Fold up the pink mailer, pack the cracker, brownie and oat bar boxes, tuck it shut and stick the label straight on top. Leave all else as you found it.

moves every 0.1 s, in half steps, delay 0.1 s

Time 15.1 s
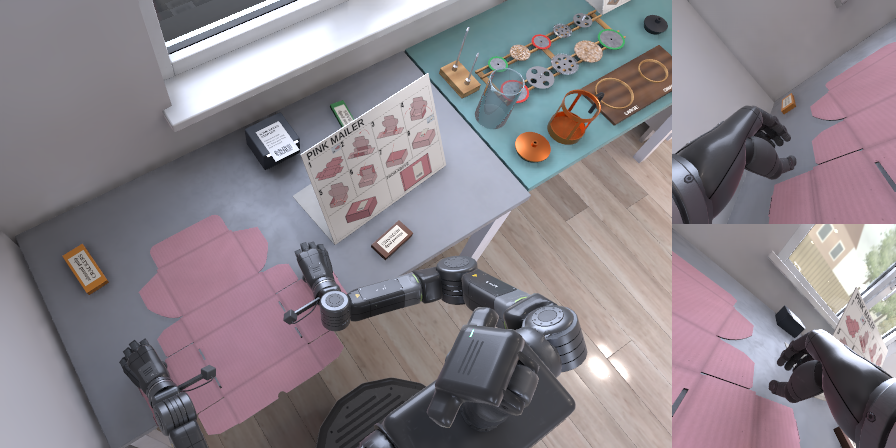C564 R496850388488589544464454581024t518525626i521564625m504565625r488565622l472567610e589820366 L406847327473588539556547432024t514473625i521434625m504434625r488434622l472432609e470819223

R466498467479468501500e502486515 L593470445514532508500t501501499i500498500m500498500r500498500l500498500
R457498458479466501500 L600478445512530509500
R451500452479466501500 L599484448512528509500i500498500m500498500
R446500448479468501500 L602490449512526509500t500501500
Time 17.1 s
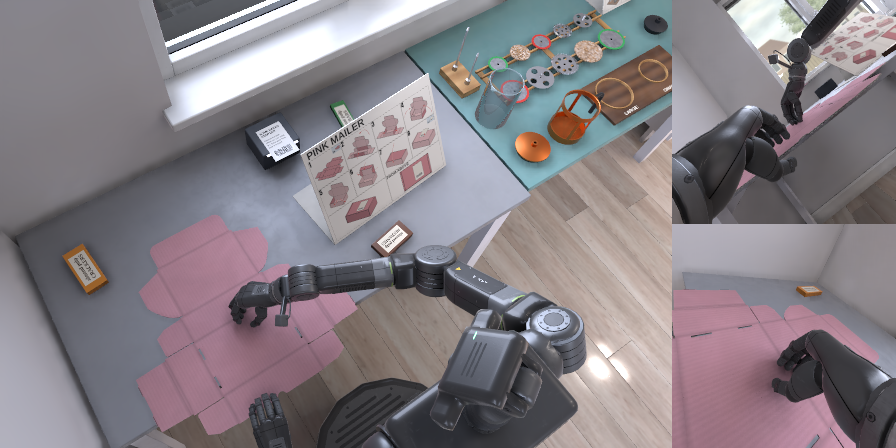C564 R461856351479593471405488530020t515529625i521564625m504565625r488564621l472567609e572808366 L478859300474563573515577438030t515476624i521431625m504430625r487430622l472429609e513809186

Rr499501501
Rt499500500r499502502
hold
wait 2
Rr499503502
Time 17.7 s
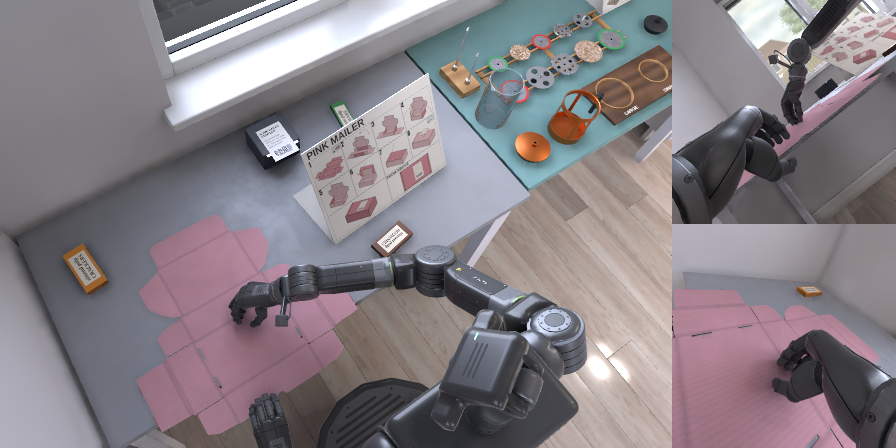C564 R461856351479593471405488529020t515529625i521564625m504565625r488564621l472567609e572808366 L478859300474563573515577438030t515476624i521431625m504430625r487430622l472429609e513809186

L498500504
Rr499504503
hold
L499500503
Rt499500499
Rr499505503
Rr499506503 L495498508
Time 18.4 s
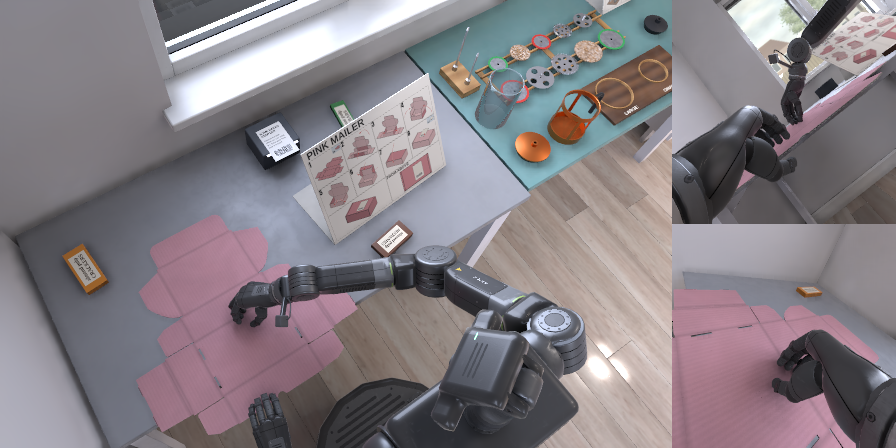C564 R460856351479594472405487529020t515529624i521564625m504565625r488563621l472567609e572808366 L478859300474563573515577438030t515476624i521431625m504430625r487430622l472429609e512809186

L487498517
Rt500500501r499507503 L479496524r500503500l500502500
L478496525t501492498i500504499m500502499
L480496521t500499500i500501500m500501500r500502500
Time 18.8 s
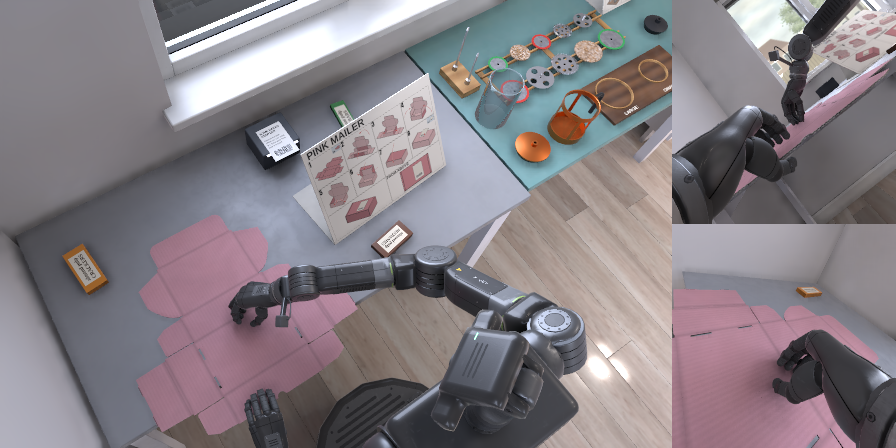C564 R461856351479594472405487529020t515529624i521564625m504565625r488563621l472567609e572808366 L475858303474563573515577438030t515475624i521431625m504431625r488432622l472430609e511811188

Rr499508504 Lt500495500i500503500m500501500
Rt501500500 Lt501483496i500508498m500504499r500503500l501503500
Lt503469488i499516495m500508497
Rt501499500r499509503 Lt502477491i499511496m500506498
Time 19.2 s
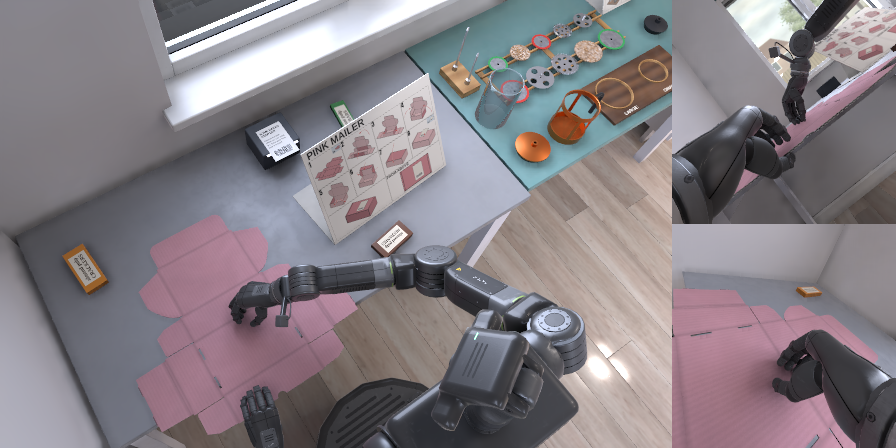C564 R461855351479594472405488529019t515530624i521564625m504565625r488563622l472567609e572808366 L473858305474563573515577438013t516464622i521438624m504434624r488434622l472432609e509812189

Ll500501500
Rr498509503 L498498504t501492496
Lt502482492i500515495m500506499r500504500l500505500
Rr498509503 Lt503481491
L500498504t503479490i500516495m500506499r500504500l500504500
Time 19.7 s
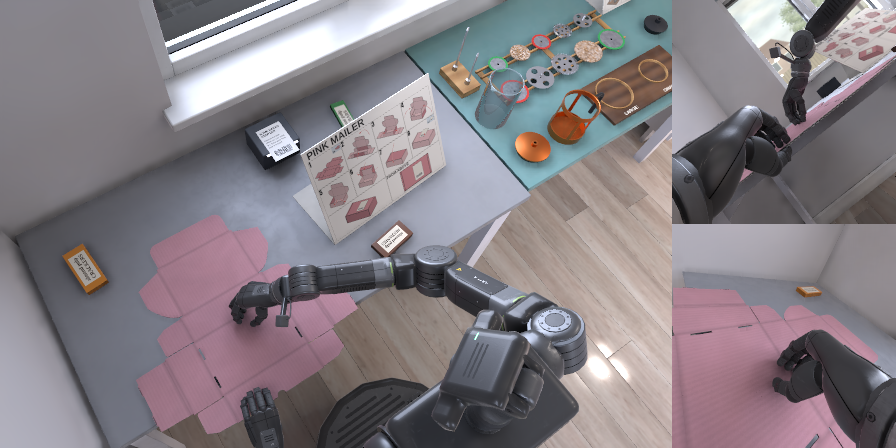C564 R461855351479594471405488529019t515530624i521564625m504565625r488564622l472567609e572808366 L473858305474563573515577439003t516458620i520440623m504439623r488437622l473435609e509812189

Rt500498501r498510503 Lt503478489i499517494m501506498r500503500l500503500
L500498504m501507498r500503500
Lt502477488i499518493r500503500l500503500
Rr498511503 Lt503476488m500508497
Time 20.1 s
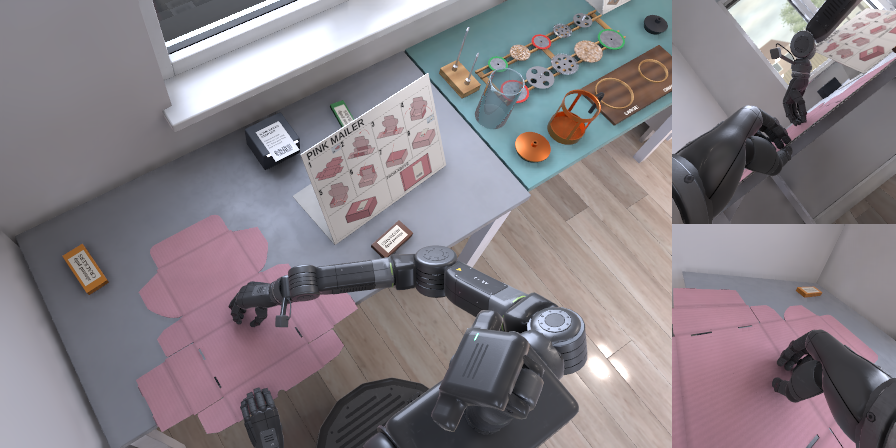C564 R461855351479594472405488529019t515530624i521564625m504565625r487564621l472567609e572808366 L473858305474563573515578439001t516457621i520441624m504441623r488442622l473440609e509812189

Rt500497500
L498500504
L498496504496502498500
L495482508491506489500t503475487i500518493m500508497r500501500l500501500
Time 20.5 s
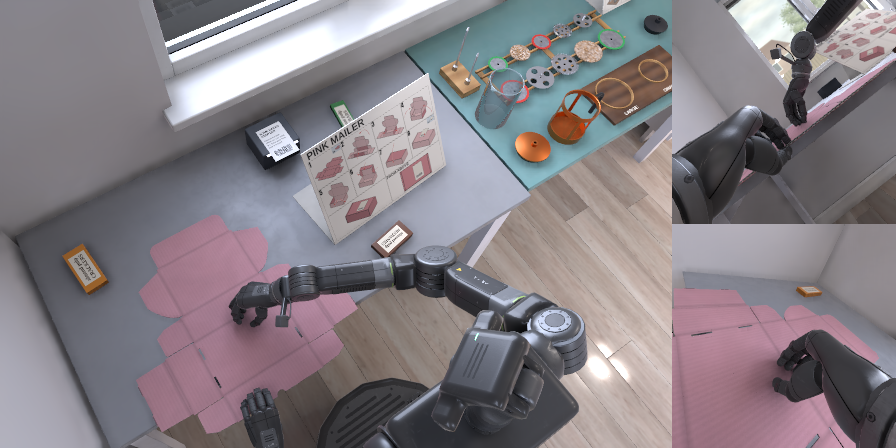C564 R461856351479594471405488529019t515530624i521564625m504565625r487564621l472567610e572808366 L473857305474563573515578439001t516457621i520442624m504442624r488443622l472442609e509812189

Rr499511504 L490466511482510478500
Rt500496501 L486454520476510475500
Rr499511503 L482452529471506475500
L481458535468502477500
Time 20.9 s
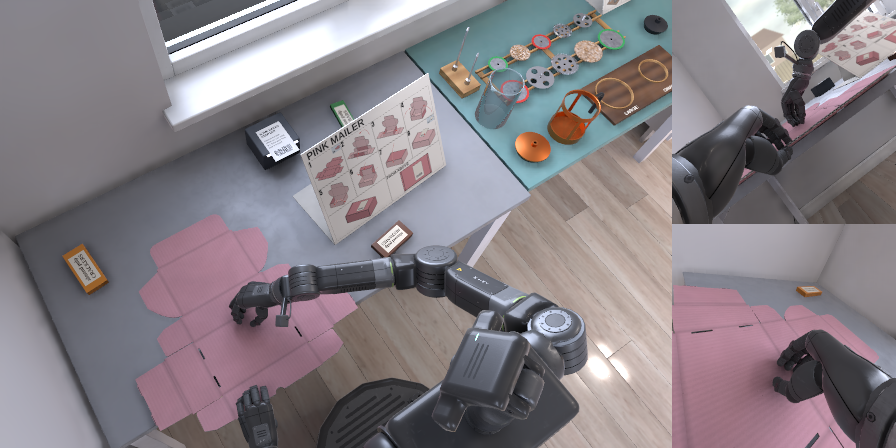C564 R461855351479593471405488530018t515531623i521564625m504565625r487566622l472567609e572808366 L472852306486572568520570431000t517458621i521443624m504443623r488444622l472443609e500807187

Rt500494502r499508502 L482466536466502478500
Rt500493502r499506502 L484474535464502479500
Rt500492502 L484480535464500479500
Rr499505501 L485484534464500479500
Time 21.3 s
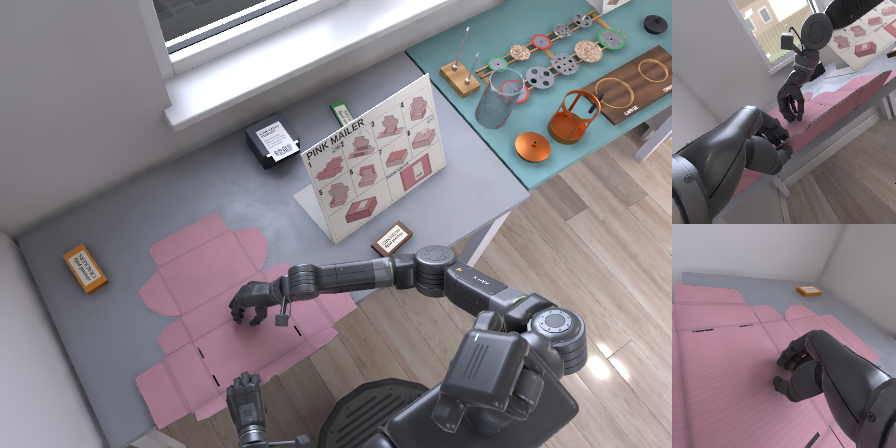C564 R461855351479593471405488530017t515532624i521564625m504565625r487568623l472567610e572808366 L469846310499587550529548417000t517457621i521444624m504445623r488444622l472443609e488805191

Rt500492502r499505501 L484488533464500479500e420494557
Rt500491502r499504501 L483492534466500478500t502476488i498518492r500501500
L484494535465500477500
Rt501491502 L481496535463500478500
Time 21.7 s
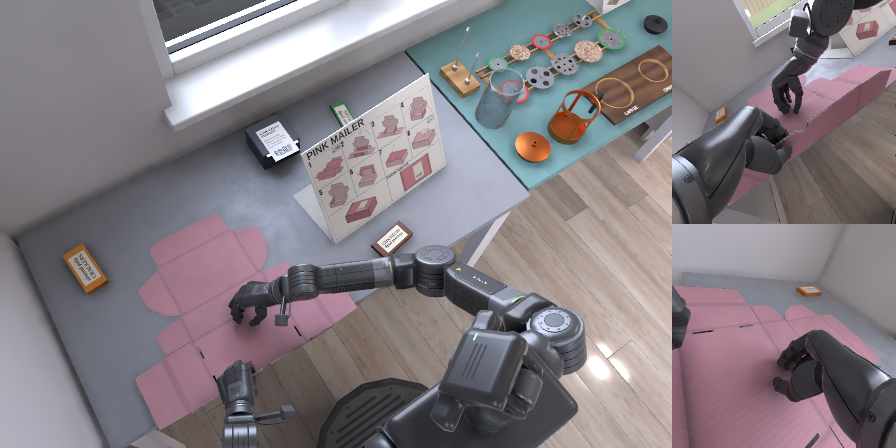C564 R461855351479593471405488530018t515531624i521564625m504565625r487568622l472567609e572808366 L466845314511595530534525409000t517456621i521443624m504445623r488444622l472443609e473804202

Rt501490502r499503502 L478496534464500479500
L477500535466500478500t503478489i503519491
Rr500502501 L477502535466500478500
Rt500490502 L477506535464500479500
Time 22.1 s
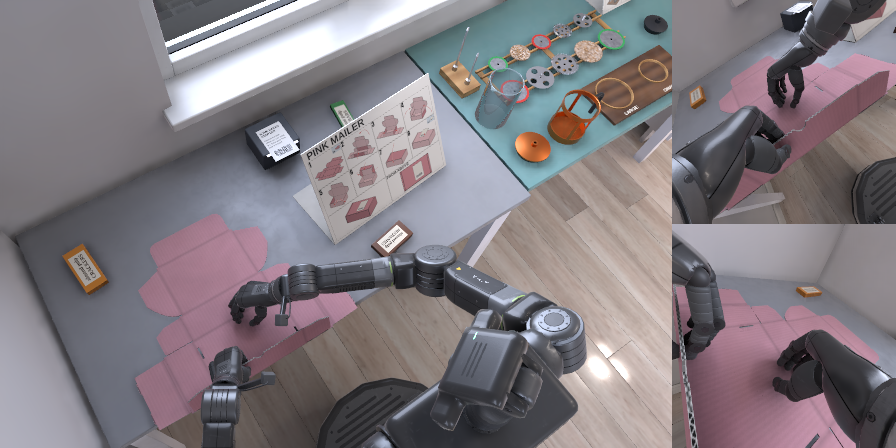C564 R460855351479593471405488529019t515531624i521564625m504565625r487567622l472567610e572808366 L463845320528596504535493407000t515455620i516443624m504445623r488445622l472443609e460804217

Rr500501501 L477510535464500479500
Rt500489501 L478516537466500478500
Rt500488501 L479518536467500480500
Rr499500501 L482516529475500485500t502479489i504520491
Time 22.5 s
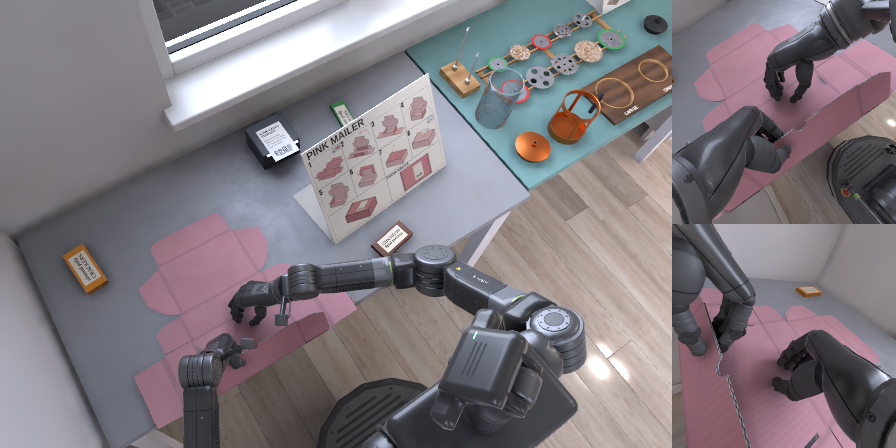C564 R460855352479593471405488529018t516531624i521564625m504565625r488567622l472567609e572808366 L460848325543588481532465412000t515455621i516443624m504445623r488445622l472443609e455808236

Rt499490501 L489508521486500492500
Rt498495501r500498500 L499498510507498503500
Rt499508499i500497499m500499500r501497500 L506488499524498516500
Rt500517496i500493498m500497499 L514476485534500522500
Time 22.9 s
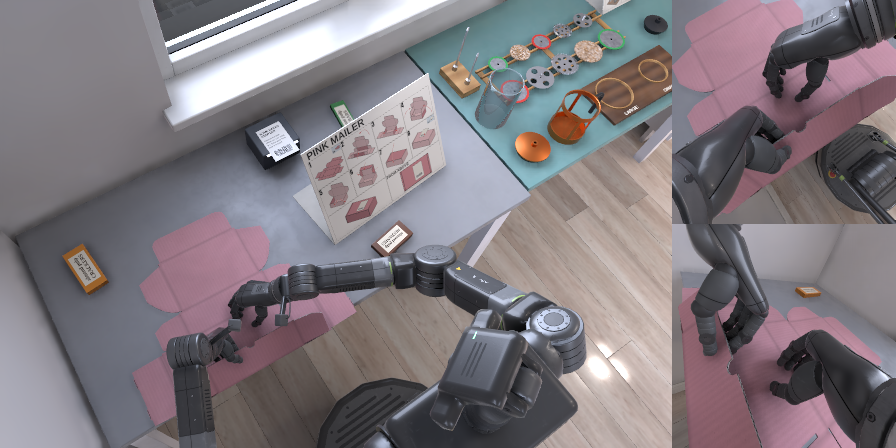C564 R460855352479594472405487530026t516524625i521564625m504565625r487568622l472567609e572808366 L458850327549582471529454416000t515456621i516444624m504446623r488445622l472443609e455809244

Rt500522493i500491497m500496498 L521468476536500521500
Rt500514496i500495499m500497499 L527472468531500517500
Rt499491503i500507502m500502501r500497500 L529480467524500513500
Rr500497500 L522492475514502508500t502476488i503522490m501506498r500502500l500503500
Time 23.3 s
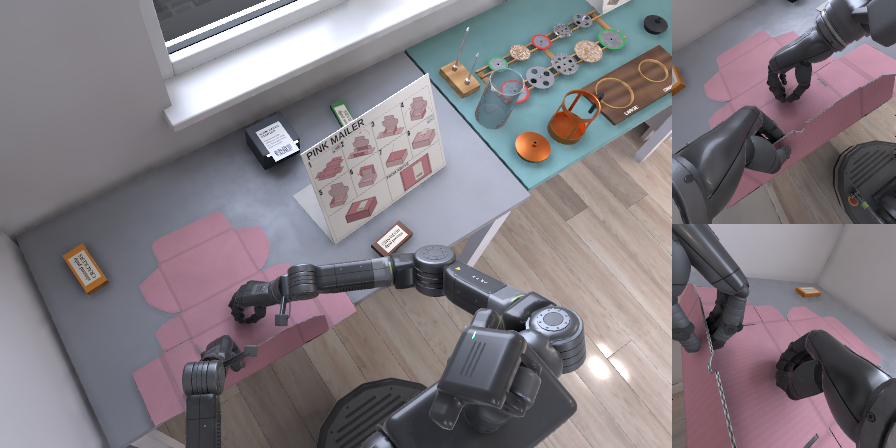C564 R460856352479594472405487529000t516543620i521556623m504561624r488567621l472567609e572808366 L461846322536593491535477409000t515456621i516444624m504445623r488445622l472443609e456805227

R511516498m500503501r500497501 L511502491
R514482508r499497501
R519440521t499494501r499496501 Lt500474487i499520491
R524418537502494503500t500498500r500498500 L502498503500500500500
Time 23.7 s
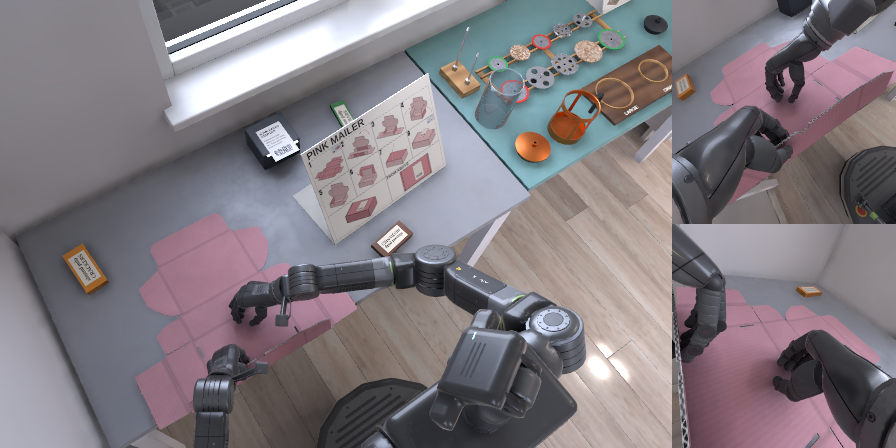C564 R461855352480594471405489529018t515531624i521564625m504564625r488565622l472567609e573808367 L463846319533594497535485408000t517457622i522444625m504446623r488447622l472446609e457802220

R535426547506486510500t500498500i500502500m500502500r500502500l500501500 L503498501
R550450556512478516500t500497500i500504500m500504500r500506500l500503500 Li503522489r501505498
R560464566514472520500t500498500i500502500m500502500r500504500l500502500
R566474572515470521500t500495500i500504500m500504500r500505500l500505500
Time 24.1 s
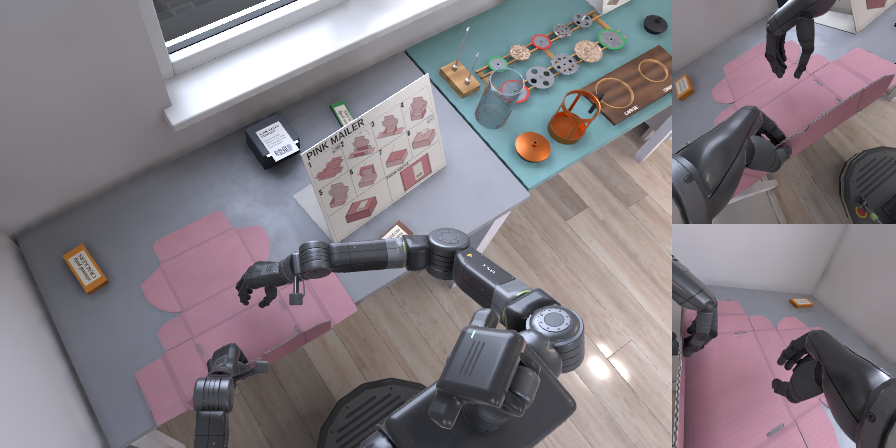C564 R468841361477594473404482521023t515528624i521566625m504566625r487566622l472568609e581803376 L463846320533594497535485408000t515456622i517444625m504445624r488447622l472446609e457802220

R571476576516470523500t500498500i500501500m500502500r500502500l500502500 Lt501474486i500521490
R566480572516470523500t500495500i500505500m500505500r500505500l500505500
R561486568516470523500 Li499520490r500503499
R548498557515472521500 L502502499i497518491r500502499
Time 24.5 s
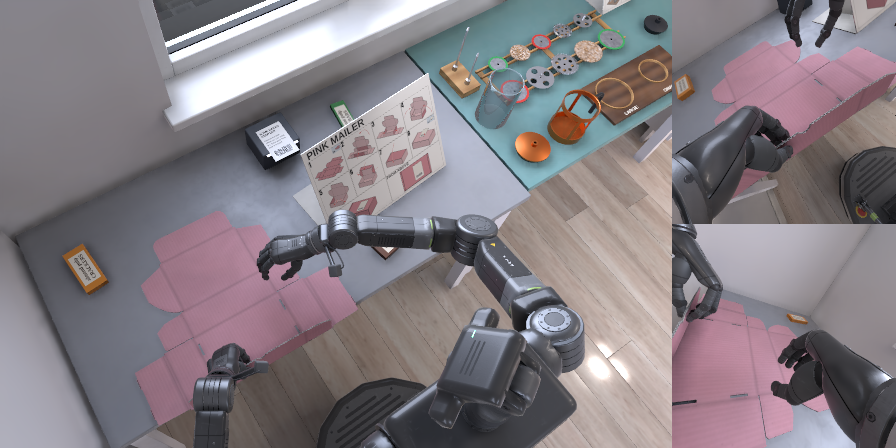C564 R481836376467592478406466498031t515524624i521570626m504570625r487571622l472572610e596802383 L463846320533594497535485408000t518457622i523444625m504446623r488448621l472446609e457802220

R535514547512472523500 L502506499
R521544532507476524500 L502508499
R512572521503480521500t500498500i500501500m500502500r500501500l500501500 L503506501t496472484i493514493
R506580510502488515500i500502500r500502500l500502500e479540468 L504506500
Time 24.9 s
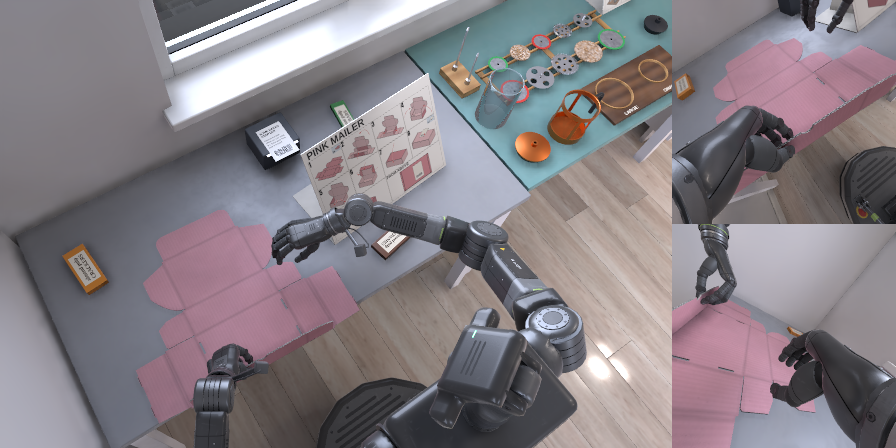C564 R487839386457587478415452478036t515521624i521573626m504573625r487573622l472575610e601808380 L463846320532595497535485408000t520458623i528445624m504447623r488449621l472446609e458803220

R503566505e482524478
R501538502 Lt496473486i495518492
R500512500 L501508497t497474486i496520491
R502502499
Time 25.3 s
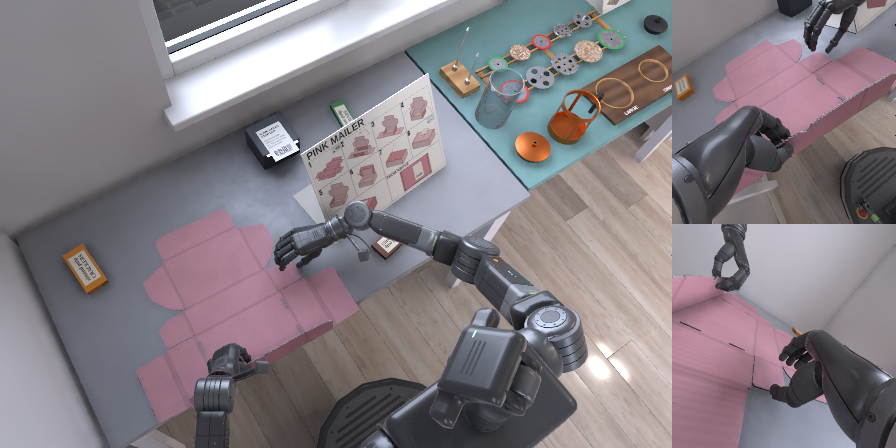C564 R488852387452584476420447473040t515519624i521575626m504574625r487575622l472577610e597814375 L463846320532595497535485407000t518456622i523443625m504446623r488448621l472446609e458803220

Lt497475486i500522489
Li503522489
hold
Li500521490
